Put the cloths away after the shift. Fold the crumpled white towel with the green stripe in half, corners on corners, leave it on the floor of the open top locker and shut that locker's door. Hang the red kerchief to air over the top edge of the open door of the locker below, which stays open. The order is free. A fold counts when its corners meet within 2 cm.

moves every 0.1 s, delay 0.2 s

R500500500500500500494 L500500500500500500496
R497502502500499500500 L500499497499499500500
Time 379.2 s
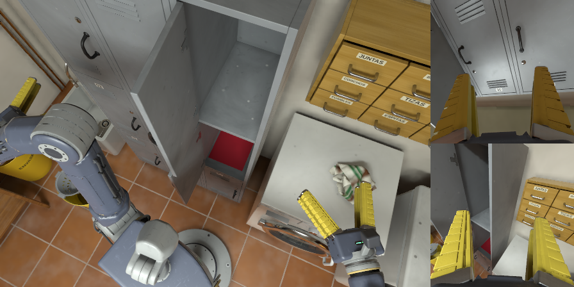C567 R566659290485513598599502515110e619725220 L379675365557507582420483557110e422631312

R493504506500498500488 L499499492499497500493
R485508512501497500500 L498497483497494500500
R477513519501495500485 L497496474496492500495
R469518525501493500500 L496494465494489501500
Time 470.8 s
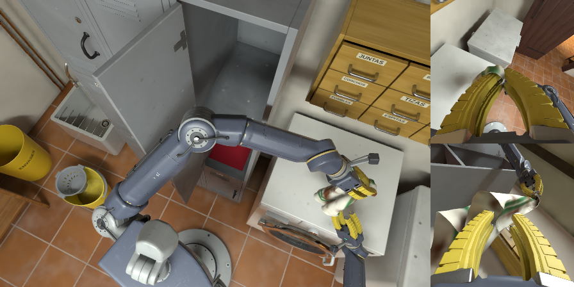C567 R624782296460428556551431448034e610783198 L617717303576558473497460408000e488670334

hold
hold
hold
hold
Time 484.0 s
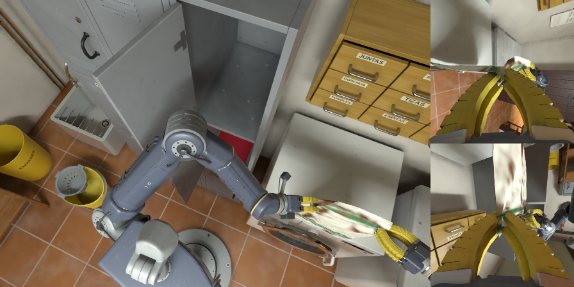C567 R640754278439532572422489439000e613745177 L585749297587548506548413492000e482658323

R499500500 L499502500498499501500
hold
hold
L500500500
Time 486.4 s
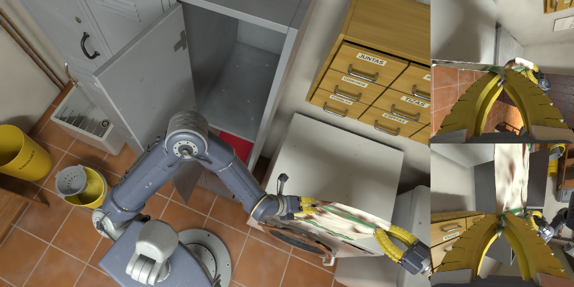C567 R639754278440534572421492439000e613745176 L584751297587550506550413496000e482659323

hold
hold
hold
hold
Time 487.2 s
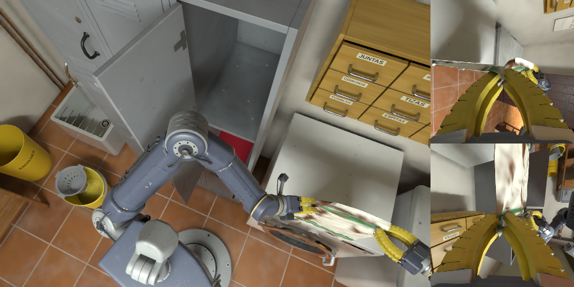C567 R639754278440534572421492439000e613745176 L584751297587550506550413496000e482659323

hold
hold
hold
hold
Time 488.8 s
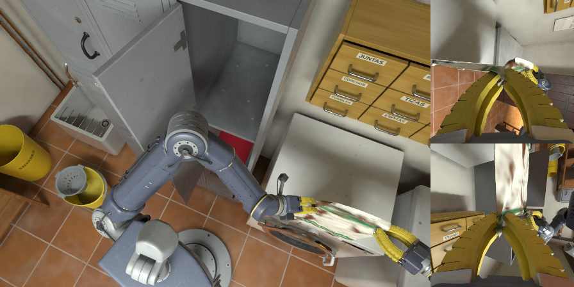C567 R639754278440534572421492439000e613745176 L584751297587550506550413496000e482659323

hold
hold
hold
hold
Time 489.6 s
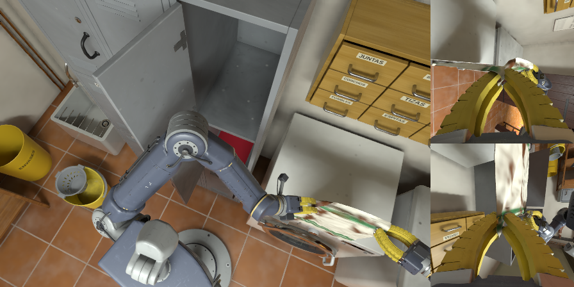C567 R639754278440534572421492439000e613745176 L584751297587550506550413496000e482659323

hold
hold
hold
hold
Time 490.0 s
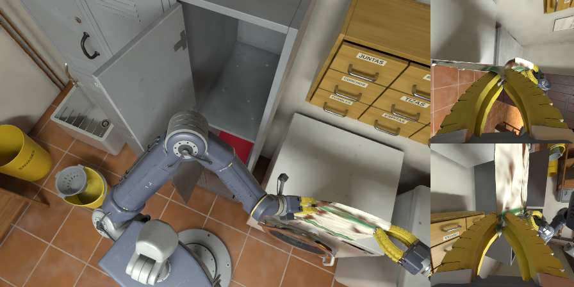C567 R639754278440534572421492439000e613745176 L584751297587550506550413496000e482659323

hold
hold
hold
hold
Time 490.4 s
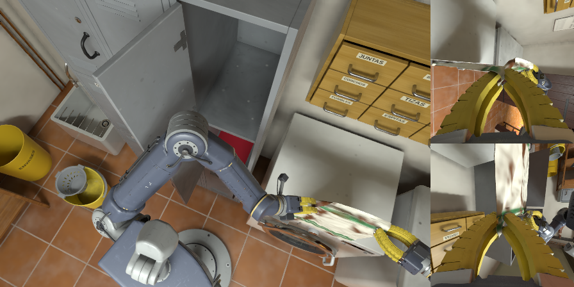C567 R639754278440534572421492439000e613745176 L584751297587550506550413496000e482659323

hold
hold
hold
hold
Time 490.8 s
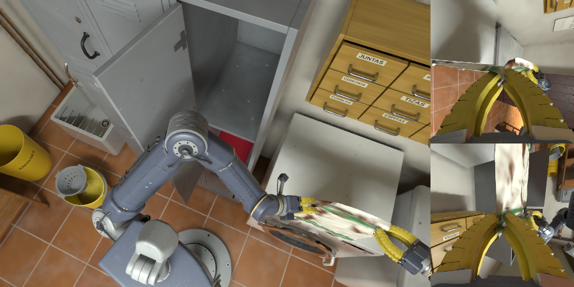C567 R639754278440534572421492439000e613745176 L584751297587550506550413496000e482659323

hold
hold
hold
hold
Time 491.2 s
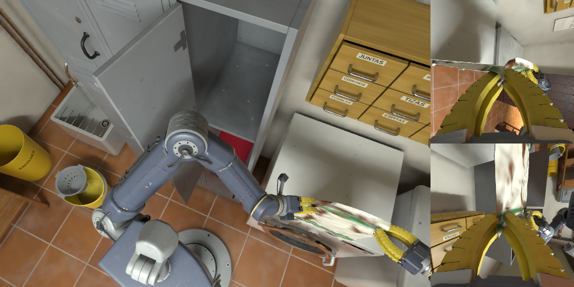C567 R639754278440534572421492439000e613745176 L584751297587550506550413496000e482659323

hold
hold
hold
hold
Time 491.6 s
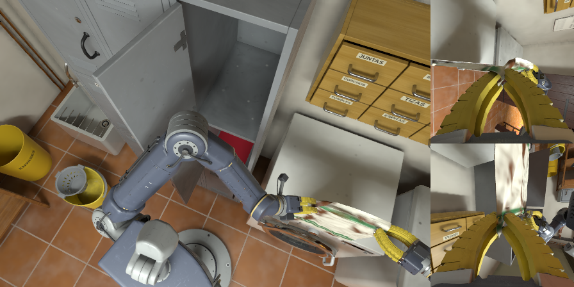C567 R639754278440534572421492439000e613745176 L584751297587550506550413496000e482659323

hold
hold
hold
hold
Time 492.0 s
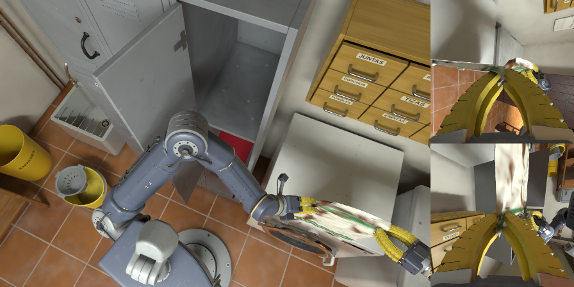C567 R639754278440534572421492439000e613745176 L584751297587550506550413496000e482659323

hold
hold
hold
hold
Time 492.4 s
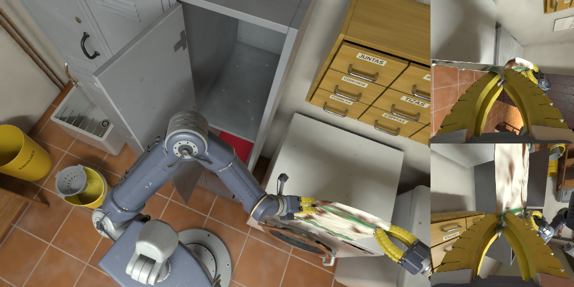C567 R639754278440534572421492439000e613745176 L584751297587550506550413496000e482659323

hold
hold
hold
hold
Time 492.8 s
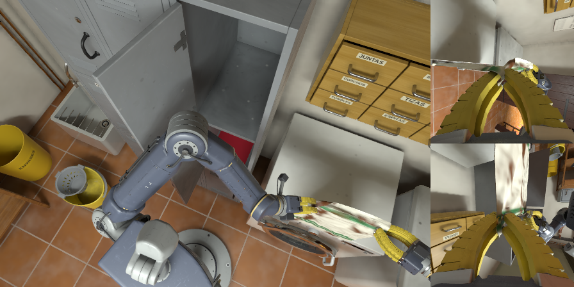C567 R639754278440534572421492439000e613745176 L584751297587550506550413496000e482659323

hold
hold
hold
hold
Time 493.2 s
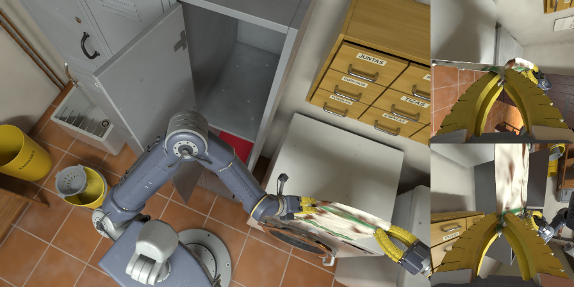C567 R639754278440534572421492439000e613745176 L584751297587550506550413496000e482659323

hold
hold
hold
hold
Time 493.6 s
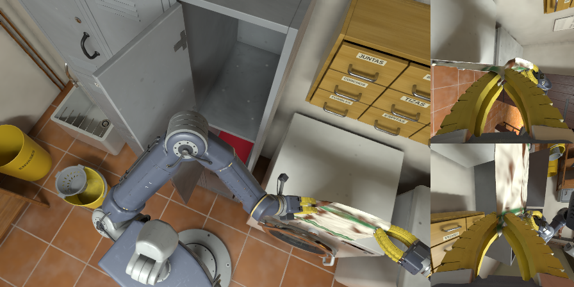C567 R639754278440534572421492439000e613745176 L584751297587550506550413496000e482659323

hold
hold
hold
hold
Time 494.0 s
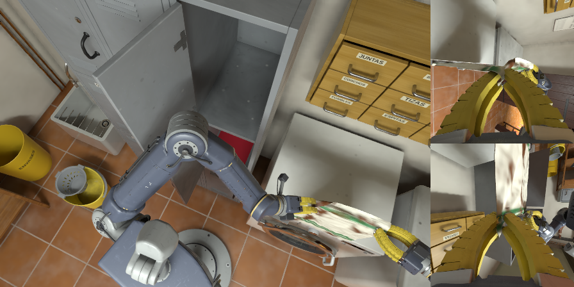C567 R639754278440534572421492439000e613745176 L584751297587550506550413496000e482659323

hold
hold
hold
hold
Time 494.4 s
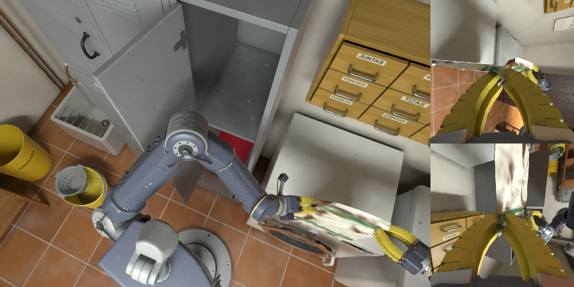C567 R639754278440534572421492439000e613745176 L584751297587550506550413496000e482659323

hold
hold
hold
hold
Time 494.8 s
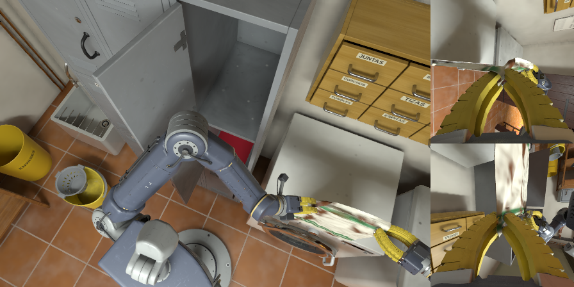C567 R639754278440534572421492439000e613745176 L584751297587550506550413496000e482659323

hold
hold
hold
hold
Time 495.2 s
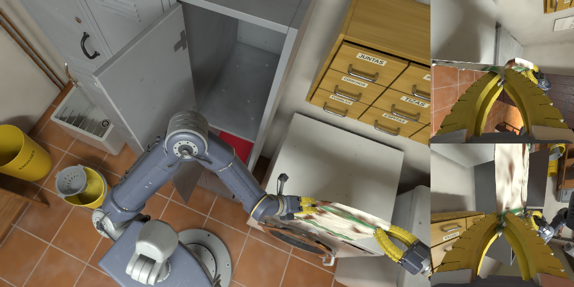C567 R639754278440534572421492439000e613745176 L584751297587550506550413496000e482659323

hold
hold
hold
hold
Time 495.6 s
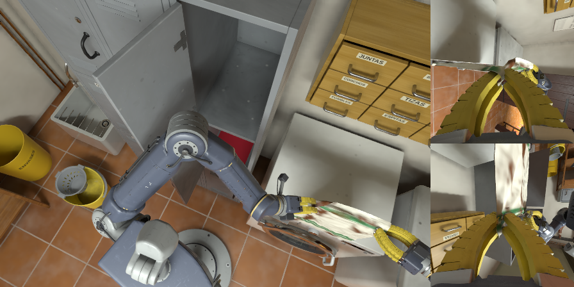C567 R639754278440534572421492439000e613745176 L584751297587550506550413496000e482659323

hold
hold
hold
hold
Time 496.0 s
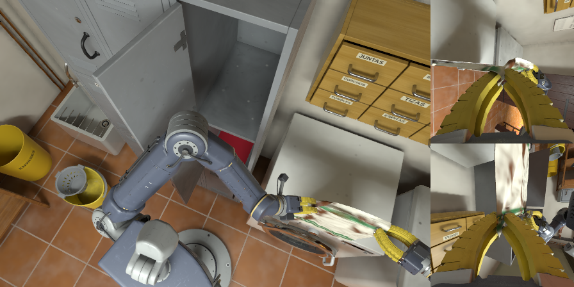C567 R639754278440534572421492439000e613745176 L584751297587550506550413496000e482659323

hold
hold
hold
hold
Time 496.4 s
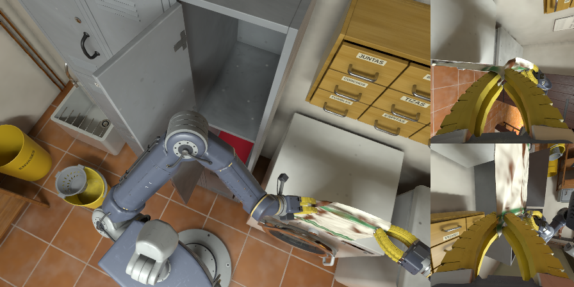C567 R639754278440534572421492439000e613745176 L584751297587550506550413496000e482659323

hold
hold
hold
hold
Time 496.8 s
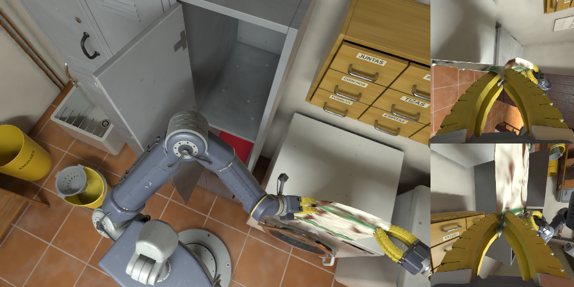C567 R639754278440534572421492439000e613745176 L584751297587550506550413496000e482659323

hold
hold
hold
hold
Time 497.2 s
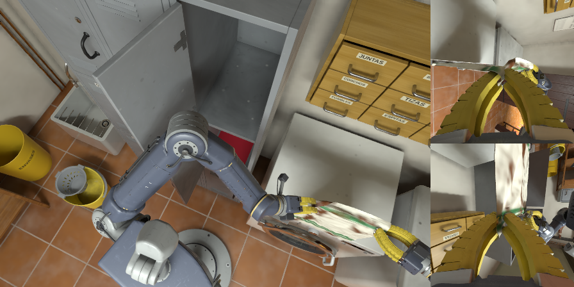C567 R639754278440534572421492439000e613745176 L584751297587550506550413496000e482659323

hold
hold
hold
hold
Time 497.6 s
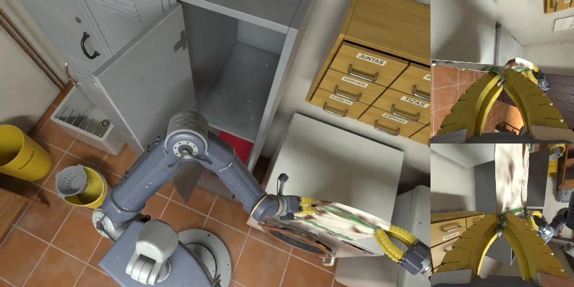C567 R639754278440534572421492439000e613745176 L584751297587550506550413496000e482659323

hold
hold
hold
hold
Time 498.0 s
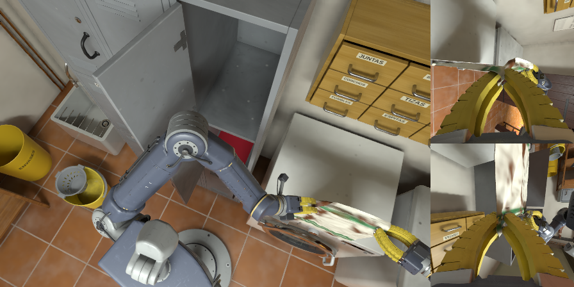C567 R639754278440534572421492439000e613745176 L584751297587550506550413496000e482659323

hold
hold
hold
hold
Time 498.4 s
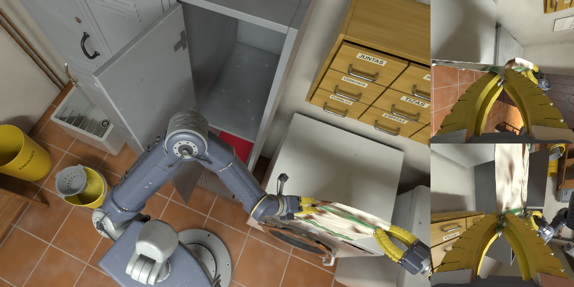C567 R639754278440534572421492439000e613745176 L584751297587550506550413496000e482659323

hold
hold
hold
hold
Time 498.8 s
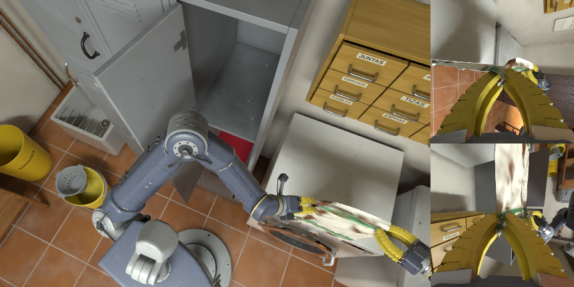C567 R639754278440534572421492439000e613745176 L584751297587550506550413496000e482659323

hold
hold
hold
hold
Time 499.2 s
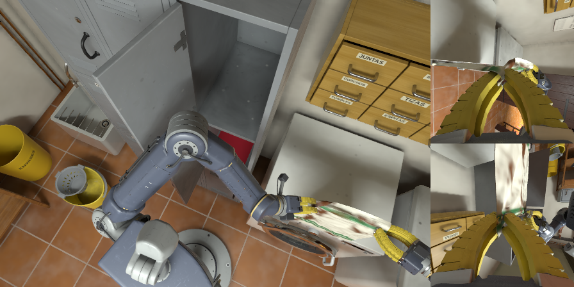C567 R639754278440534572421492439000e613745176 L584751297587550506550413496000e482659323

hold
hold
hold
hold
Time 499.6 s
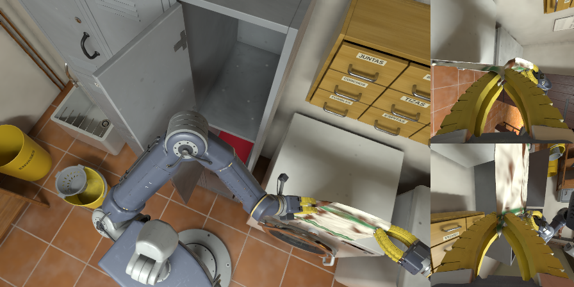C567 R639754278440534572421492439000e613745176 L584751297587550506550413496000e482659323

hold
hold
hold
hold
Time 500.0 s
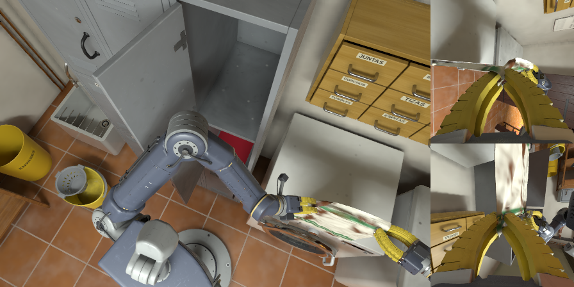C567 R639754278440534572421492439000e613745176 L584751297587550506550413496000e482659323

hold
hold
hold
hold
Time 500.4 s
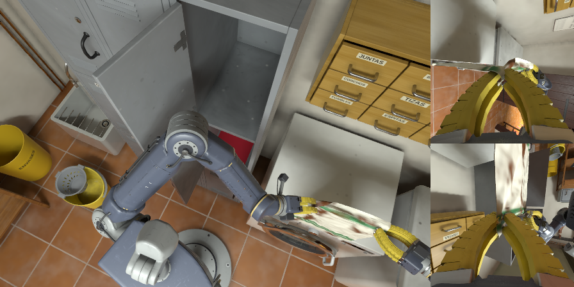C567 R639754278440534572421492439000e613745176 L584751297587550506550413496000e482659323

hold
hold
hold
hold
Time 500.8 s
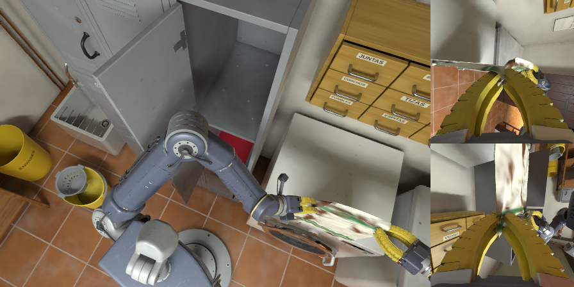C567 R639754278440534572421492439000e613745176 L584751297587550506550413496000e482659323

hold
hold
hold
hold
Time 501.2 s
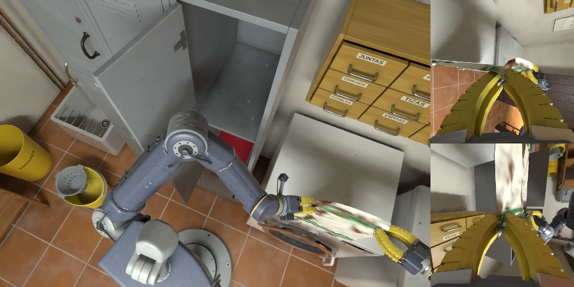C567 R639754278440534572421492439000e613745176 L584751297587550506550413496000e482659323

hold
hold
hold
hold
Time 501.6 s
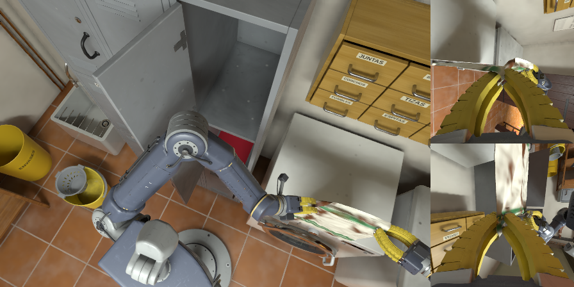C567 R639754278440534572421492439000e613745176 L584751297587550506550413496000e482659323

R501503501 L500503501
R501506502 L501506502
R502510504499500499500 L501510504501500501500e505509510
R502513506 L501513505501500502500e506514516
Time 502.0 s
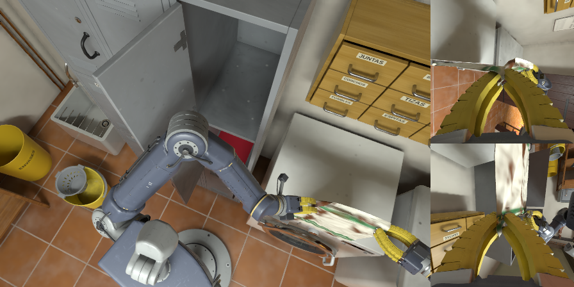C567 R640755278440534572421491439000e613745176 L584752297587550506550413496000e482659324

R503517508499501500500 L501517507501500502500e508515514
R503521509498501500500 L502521509502500503500e509514510
R504522511498501499500 L503523510503501503500e510517512
R504521514498502499500 L503522513503500503500e508518515
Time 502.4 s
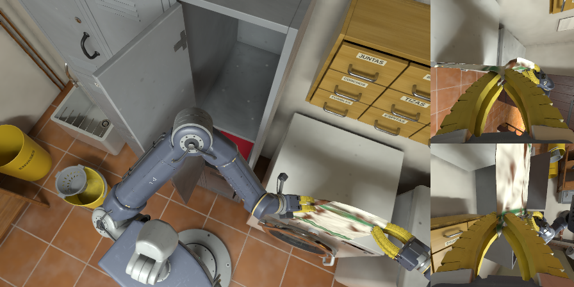C567 R641762281441536572421491440000e614747179 L585759300585552507553415494000e486665329

R505518518 L504519517503499504500e506514511
R506514520498503500500 L504515518504499504500e505507503
R506512524498504499500 L505511522505499504500e504502496
R507509527498505499500 L506508525505498503500
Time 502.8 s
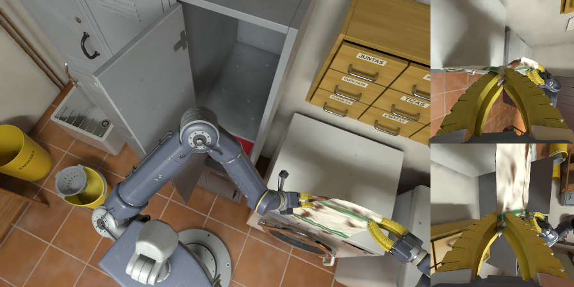C567 R643770289443538573419490442000e616750185 L587767306582556510557418490000e489671334

R507507529498504499500 L507506527505498503500e502502498
R508506530498505500500 L507506528506498504500e502504502
R508505531498505500500 L506506529507497504500e503503499
R508506531498505499500 L506506528506497504500
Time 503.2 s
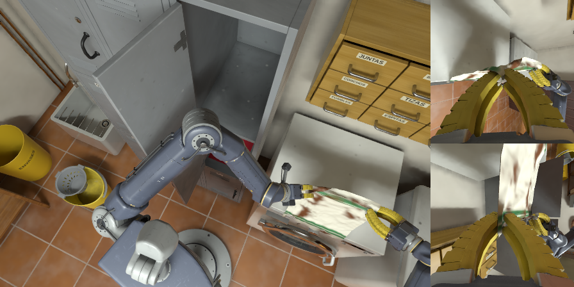C567 R646773300448540575416489447000e618752194 L590770318579559516561422485000e490672333

R508506530498505499500 L507506528506497503500
R508505529499505499500 L507505528506497503500
R507504529499504499500 L506504527506497503500e506504496
R507504528499504498500 L506503526505496502500e504507504
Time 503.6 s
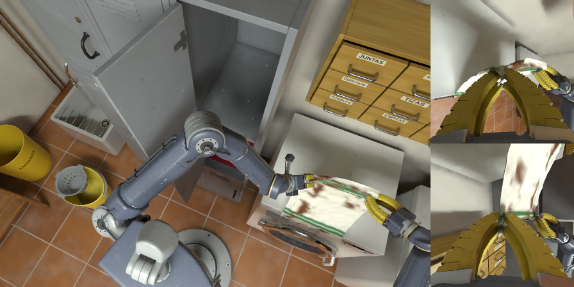C567 R650775313453543577412488453000e619754204 L593773329575561525565427481000e492673330

R506503528500504497500 L506503526505494501500e504511508
R506502526500504497500 L506503524505494501500e504512509
R507502525500504497500 L506502523504494500500e504513511
R506502525501503496500 L506502524504493499500e503514512
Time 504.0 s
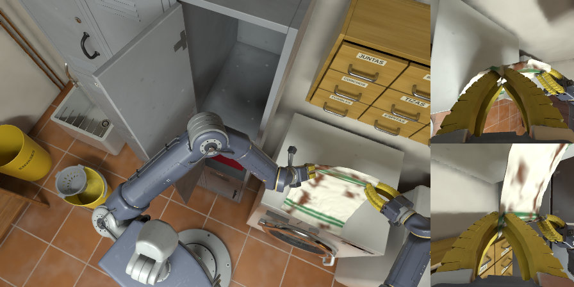C567 R652777325458545579410490458000e619754214 L595774340572561535569430481000e494677333

R506501524501503496500 L505502524504493499500e503515513
R506501524501503496500 L505502524504493500500e503516514
R506501525501503496500 L506501524504493500500e502518515
R506502525501504497500 L506501523504493499500e503519515
